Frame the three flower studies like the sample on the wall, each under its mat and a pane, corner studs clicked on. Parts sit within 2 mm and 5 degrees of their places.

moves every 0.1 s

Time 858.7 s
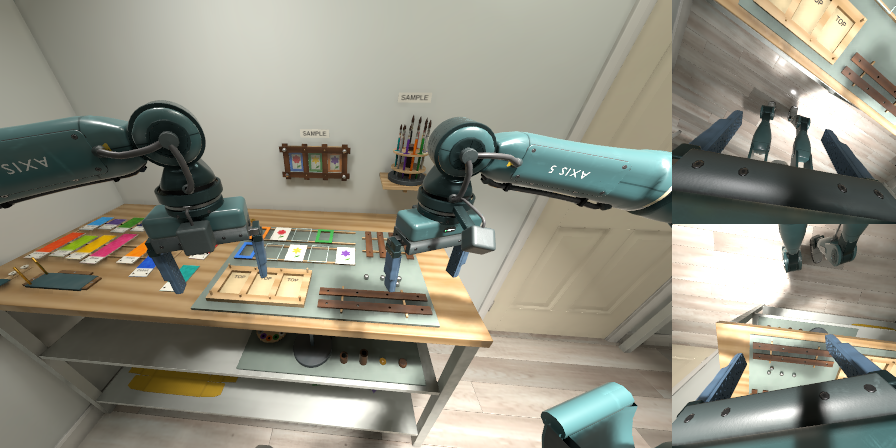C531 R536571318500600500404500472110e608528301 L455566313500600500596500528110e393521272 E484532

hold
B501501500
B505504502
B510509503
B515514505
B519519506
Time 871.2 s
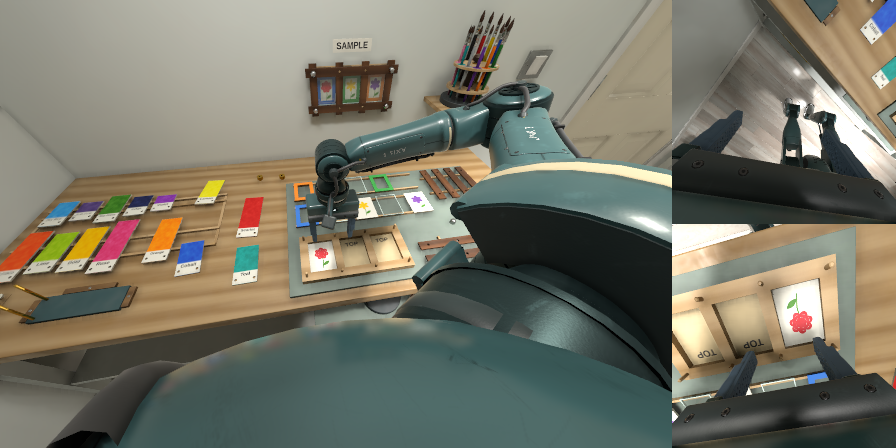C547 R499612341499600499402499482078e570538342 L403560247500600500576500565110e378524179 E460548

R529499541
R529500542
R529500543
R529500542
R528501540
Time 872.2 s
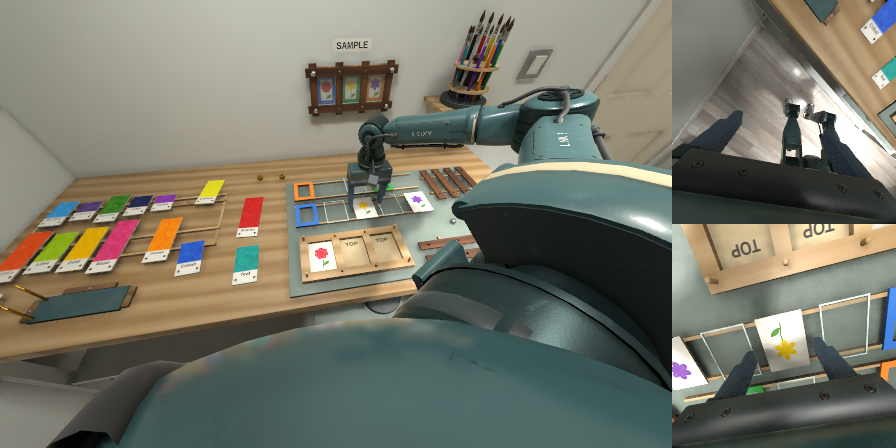C548 R521616374499600499402499482078e582538336 L403560247500600500576500565110e378524179 E460548

hold
hold
hold
R500505498500501500500
R499510497
R499510498
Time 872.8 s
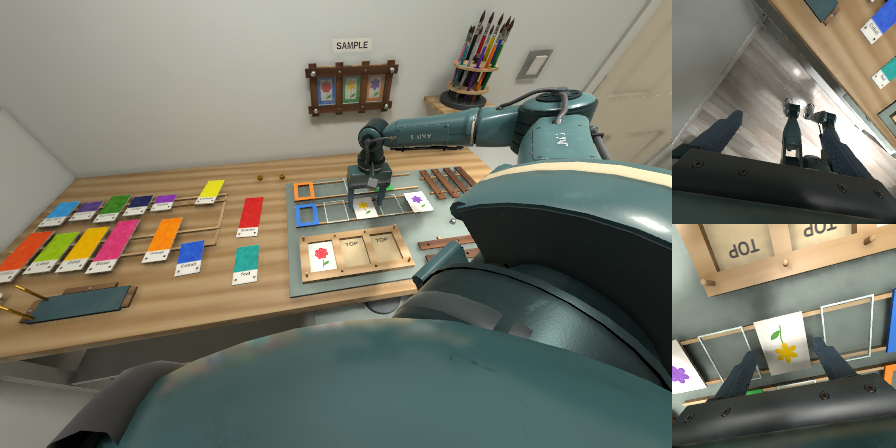C547 R521618373499600499402499483078e582539336 L403560247500600500576500565110e378524179 E460548

R500507500
R500504500
R500503500
L500500500
R500503500500500500483
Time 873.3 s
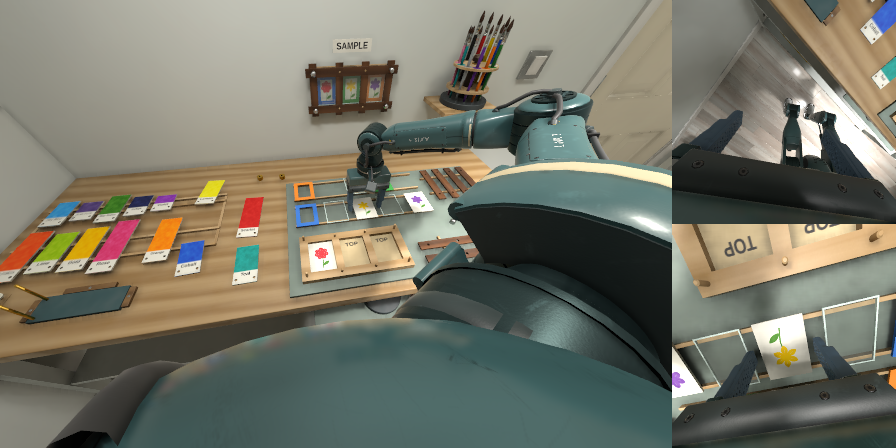C547 R521619373500600499401500483078e581539337 L403560247500600500576500565110e378524179 E460548

hold
hold
hold
R499501499
R498495497
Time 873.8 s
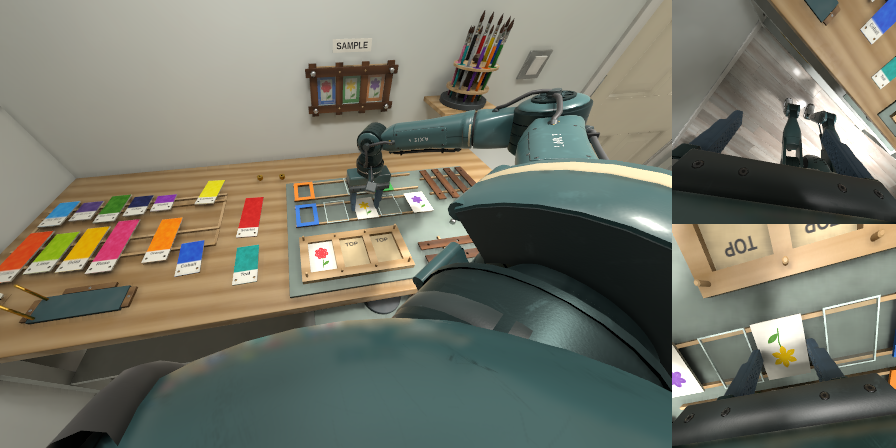C547 R521619373500600499401500483061e581539337 L403560247500600500576500565110e378524179 E460548

R498487493
R496481483
R493480471
R490487461
R489495454
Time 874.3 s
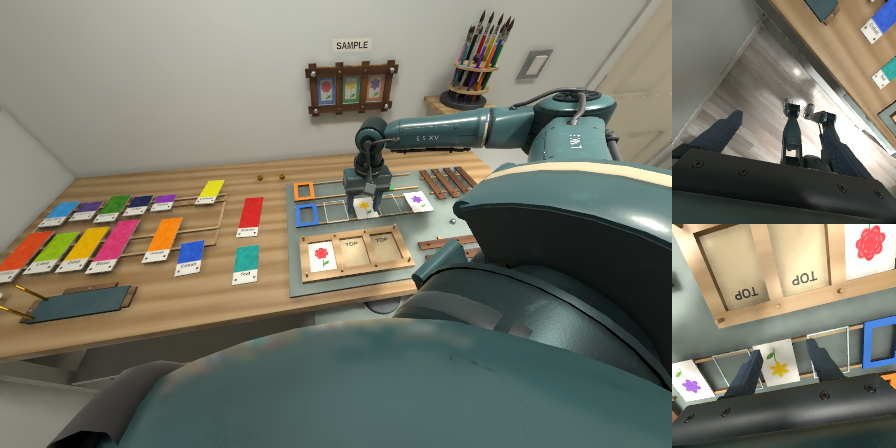C547 R518611359499600500401499483061e585538334 L403560247500600500576500565110e378524179 E460548

R489500451
R488500451
R489501454
R490503459
R493509469
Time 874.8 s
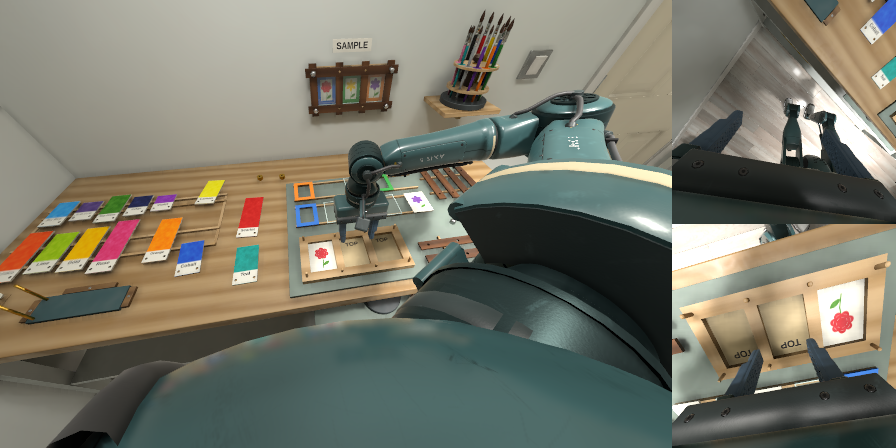C547 R512612336499600500401499483061e585539334 L403560247500600500576500565110e378524179 E460548

R495512482
R498509492
hold
hold
R500500501
hold
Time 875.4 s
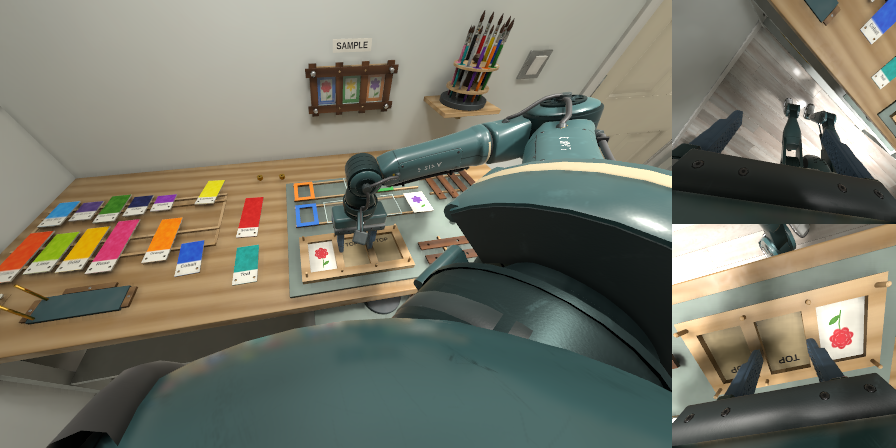C547 R512615333499600499401499483061e584540335 L403560247500600500576500565110e378524179 E460548

hold
R501494506500500500517
R504488515
R508490530
R511495543
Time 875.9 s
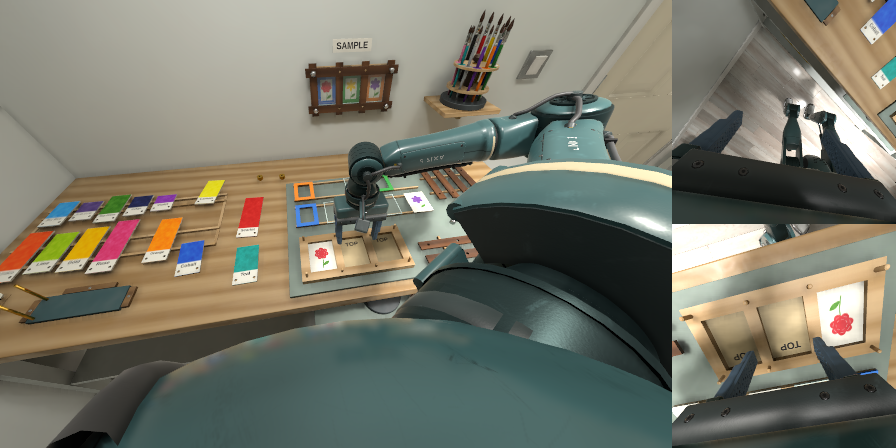C547 R513612339499600499401499483078e586539334 L403560247500600500576500565110e378524179 E460548

R512498551
R513499553e498496502
R513500553e494497505
R513500551e492498507
R510503539e492500506
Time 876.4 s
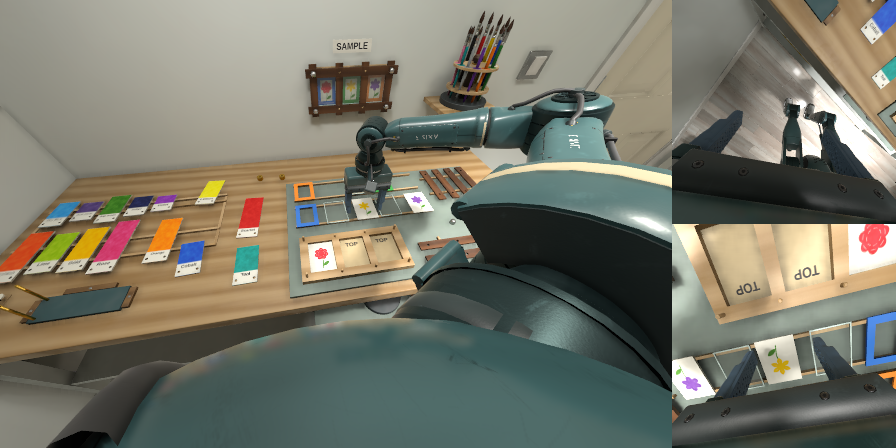C547 R520612366499600499401499483078e584538334 L403560247500600500576500565110e378524179 E460548

R506504528
R503504514
hold
hold
hold
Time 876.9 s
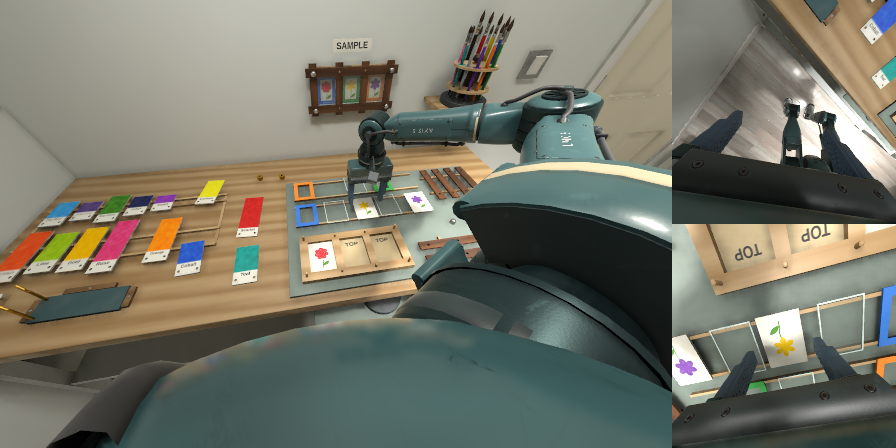C547 R521613374499600499402499483078e582538336 L403560247500600500576500565110e378524179 E460548

hold
R500499500500508500525
R500498500500516500500
R500497500500519500500
R501497499500520500500
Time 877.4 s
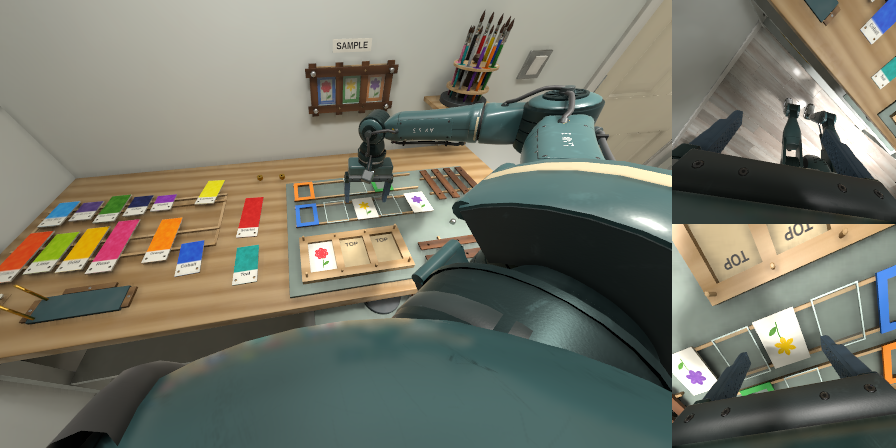C547 R521612374499600500400499501102e583538336 L403560247500600500576500565110e378524179 E460548

R501498499500520500500
R500500500500519500500
R499501500500519500500
R499501500500519500500
R500502500500520500500
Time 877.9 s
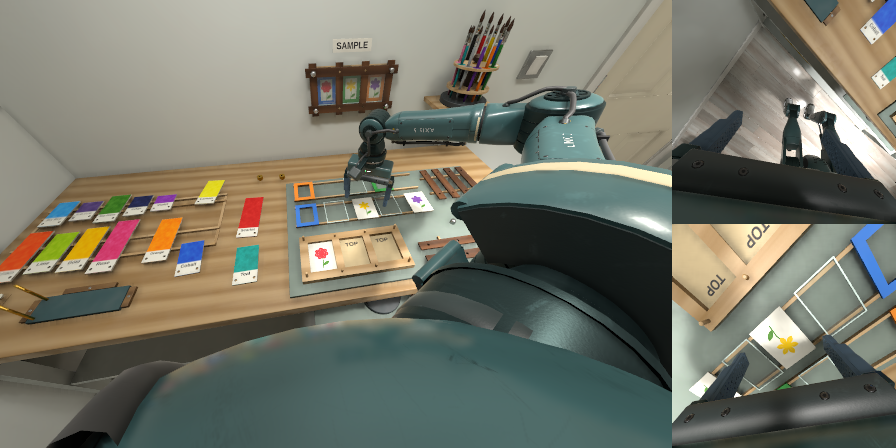C547 R521612373499600500406500535103e583538335 L403560247500600500576500565110e378524179 E460548

R500502500500520500500
R500502500500519500500
R500502500500519500500
R500503500500520500500
R500503500499520500500
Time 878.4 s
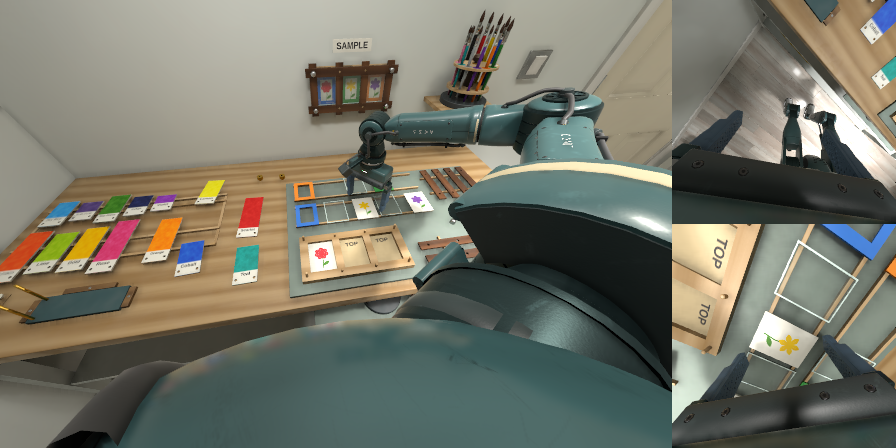C547 R521613373499600500425500566103e583539336 L403560247500600500576500565110e378524179 E460548

R500502500499519500500
R500502500500519500500e499497501
R500502500500520500500
R500502500500520500500
R500503500500519500500
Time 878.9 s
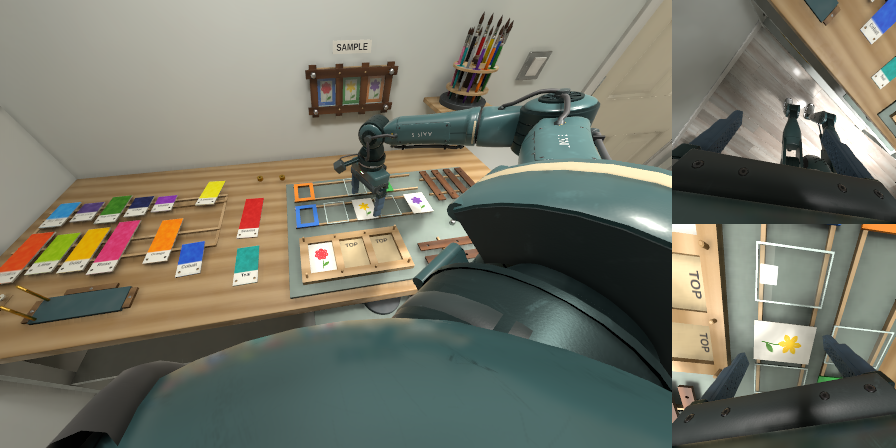C547 R522615373499600499453501588103e582539336 L403561247500600500576500565110e378524179 E460548

R500503500500519500500
R500504500500519500500
R500503500500518500500
R500502500500512500500
hold
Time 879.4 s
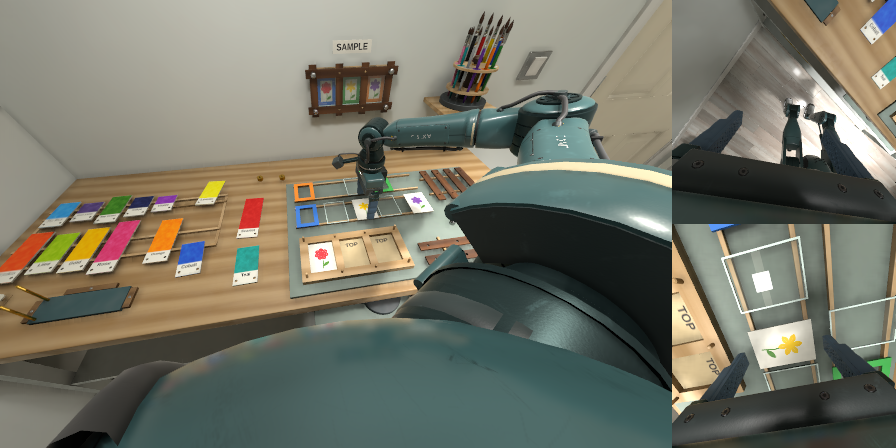C547 R521617373499600499483501598103e582540336 L403561247500600500576500565110e378524179 E460548

hold
hold
R501504500
R501508499501500499500
R500510499
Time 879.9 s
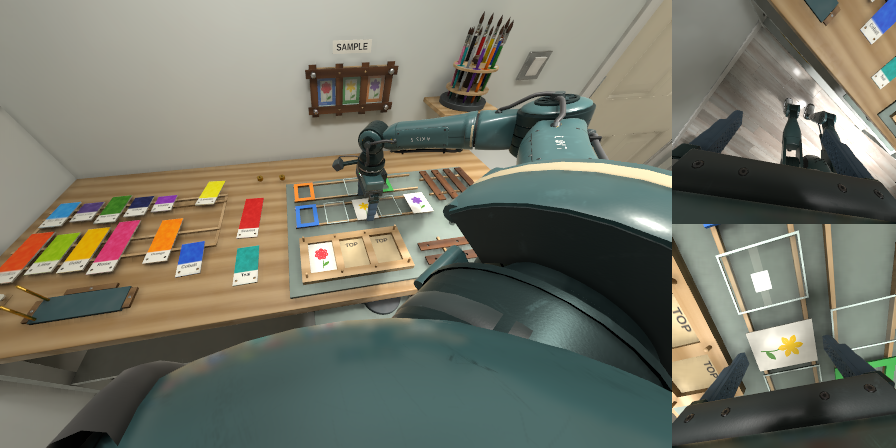C547 R522619373500600500483500599103e582540336 L403561247500600500576500565110e378524179 E460548

R499508499
R500505500
hold
hold
R500500500500500500483
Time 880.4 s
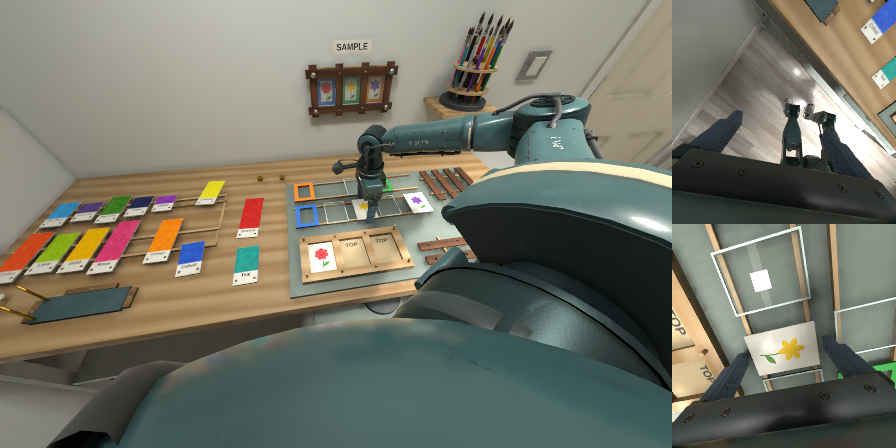C547 R522621373500600500483500599102e581541336 L403561247500600500576500565110e378524179 E460548

hold
hold
hold
R500499500
R499493498500500500497
R498485494
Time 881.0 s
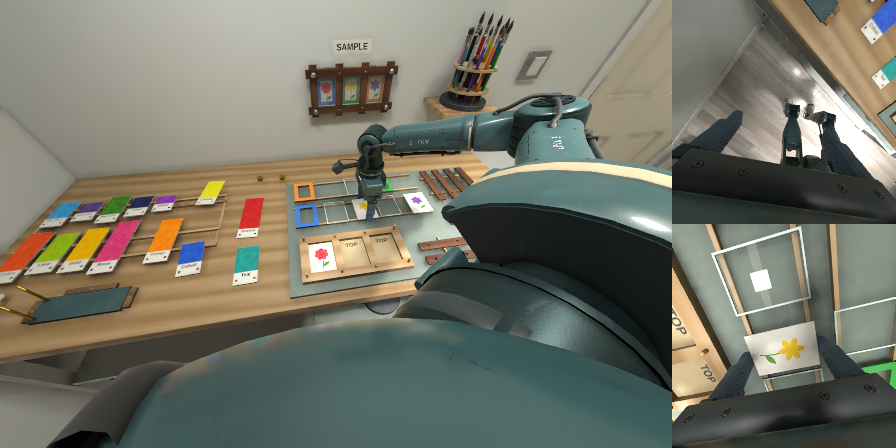C548 R522620373500600500483500599088e582540336 L403561247500600500576500565110e378524178 E460548

R496480482
R493481471499500500500
R490487460
R489495455
R488500452
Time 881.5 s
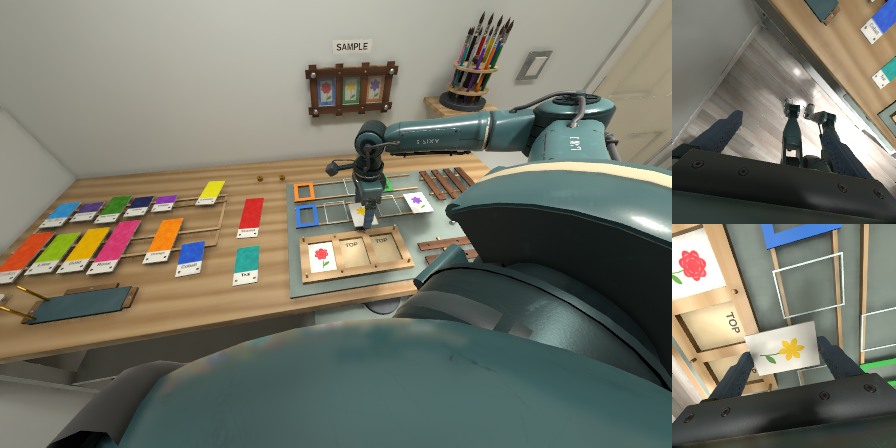C547 R518612357500600500483500599088e586539333 L403561247500600500576500565110e378524179 E460548

R488501452
R488501454
R489503458
R492508469e493499505 Le501500500
R495512482
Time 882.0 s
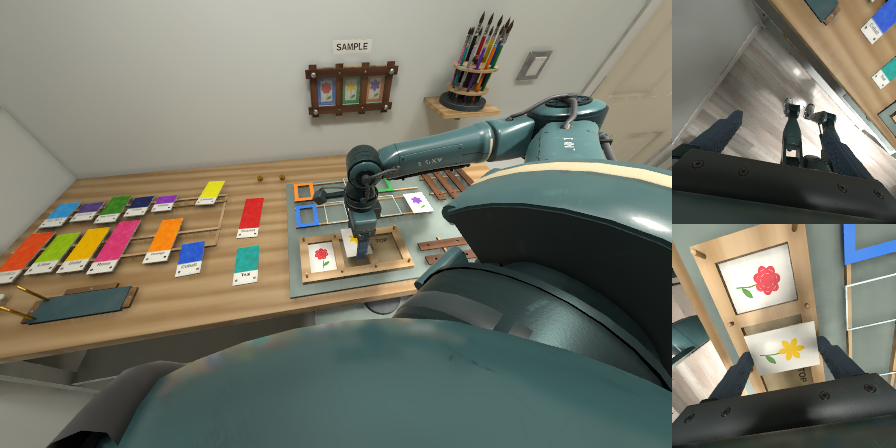C547 R512613335500600499483501599088e584539335 L403560247500600500576500565110e378524179 E460548

R498509493
hold
hold
hold
hold
R500504500
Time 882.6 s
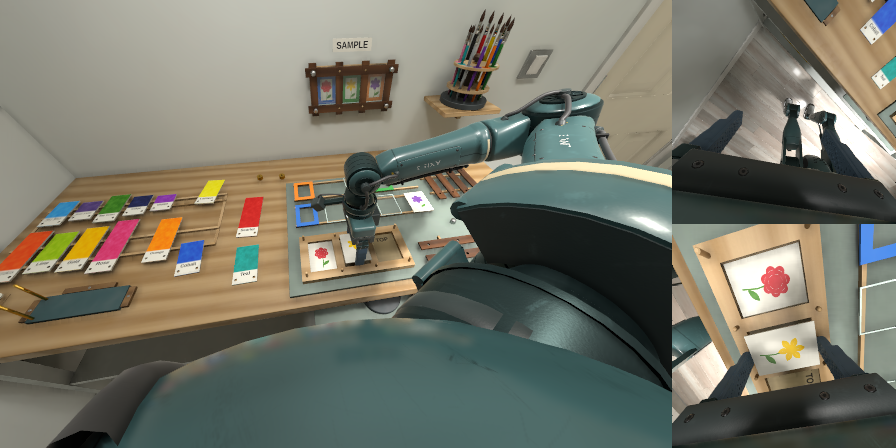C547 R512615333500600499483501599088e583539335 L403560247500600500576500565110e378523178 E460548

R499508500
R499509500
R500505500
R501502500
hold
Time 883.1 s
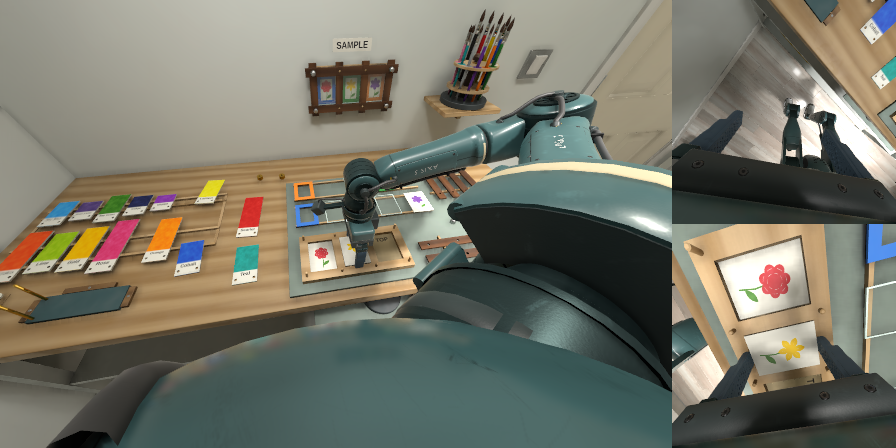C547 R511618333500600499483501599088e582540336 L403560247500600500576500565110e378523178 E460548

hold
hold
R500500500501500500506
hold
hold
hold
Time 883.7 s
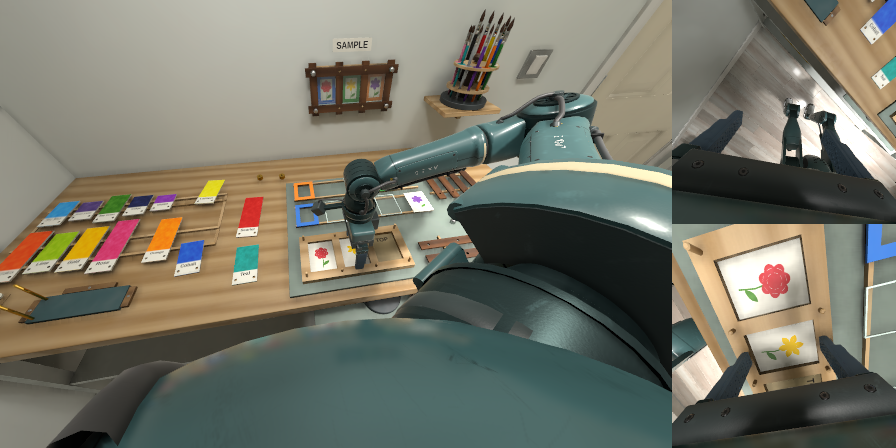C547 R511618333500600500483500599094e582540336 L403560247500600500576500565110e378523178 E460548

R501496501500504500500
R503488503500511500500
R508484507500517500500
R514485512500520500500
R521490518499520500484
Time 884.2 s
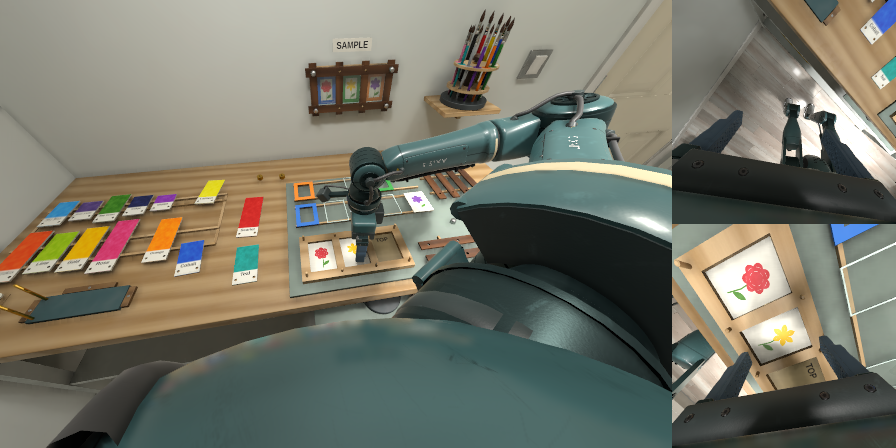C547 R515613335500600500504500600094e587539333 L403560247500600500576500565110e378523179 E460548

R525494523500520500500
R528498525500520500500
R528500525500519500500
R528500526500519500500
R528500525500519500500
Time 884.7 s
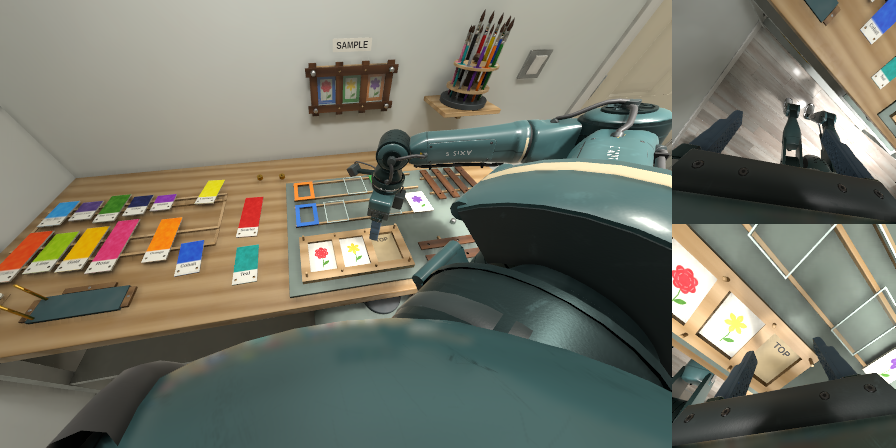C547 R528611348500600499539501592078e597539324 L403560247500600500576500565110e378523178 E460548

R528500525500520500500
R528500525500520500500
R528500525500519500500
R528500525500519499500
R528500525500519499500
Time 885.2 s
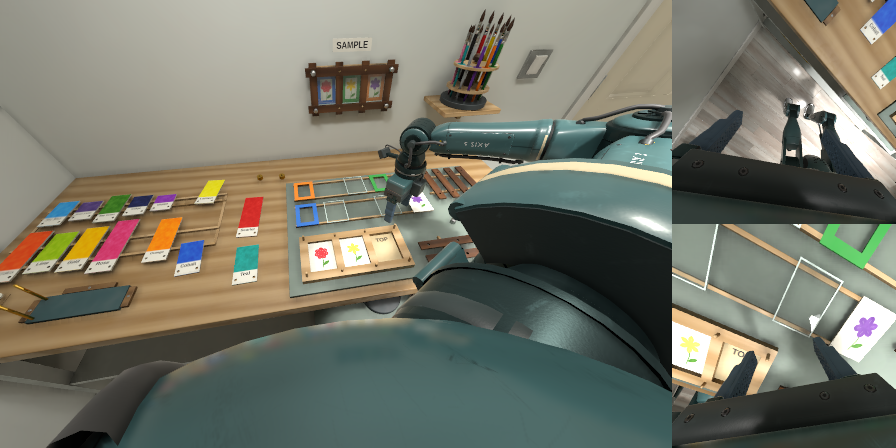C547 R543611361499600499569501573078e601539318 L403560247500600500576500565110e378523178 E460548

R528500526501520500500
R528500526501520500500
R528500525500519500500
R527500525500519500500
R526501523500520500500
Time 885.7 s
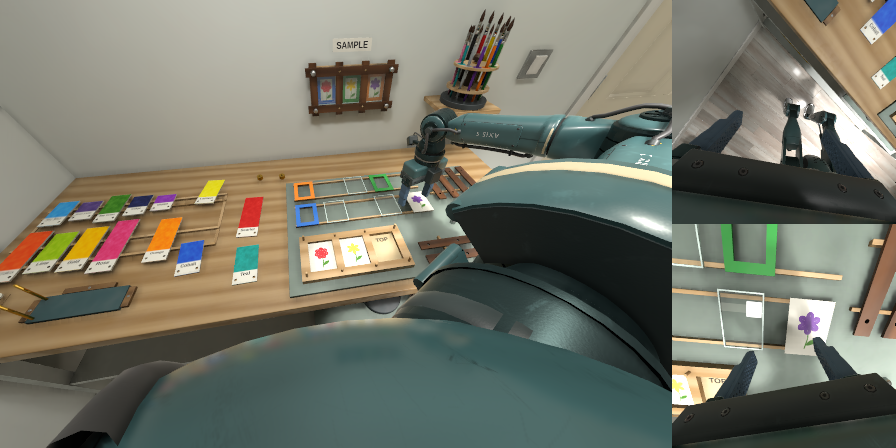C547 R558611375499600499590501544078e602538318 L403560247500600500576500565110e378523178 E460548

R521505519500519499500
R514511513500519499500
R508511508500515500500
R503506503501508500500
hold
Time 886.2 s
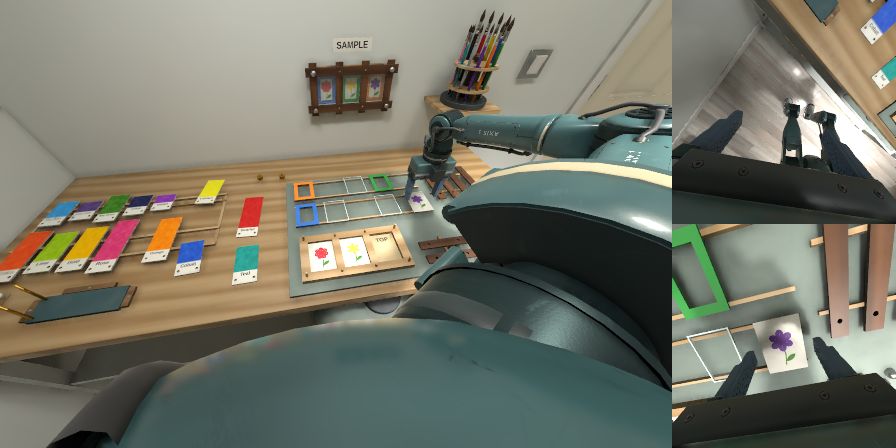C548 R565615381499600499598501517078e600538320 L403560247500600500576500565110e378523178 E460548

hold
hold
R500506499
R499511498
R499511498
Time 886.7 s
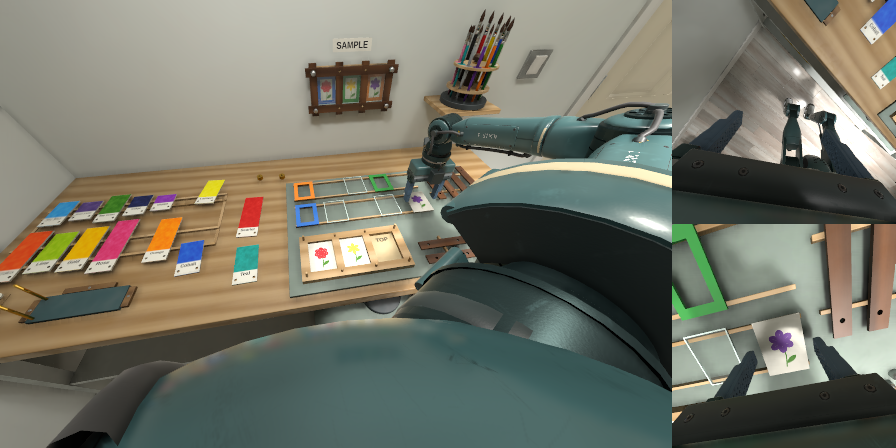C547 R564617381500600500598500517078e600538320 L403560247500600500576500565110e378523178 E460548

R500508499
R500504500
R500502501
hold
R500501500500500499483
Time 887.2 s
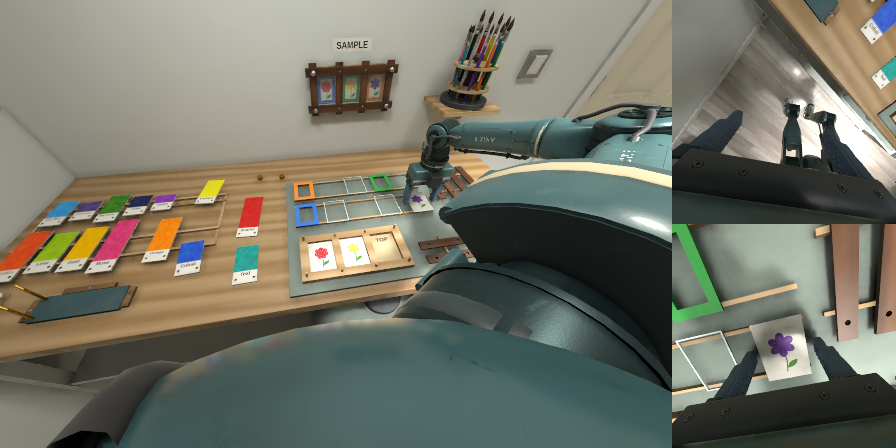C547 R564619381500600500598500517078e600539320 L403560247500600500576500565110e378523178 E460548

hold
hold
hold
R499495499
R498488497
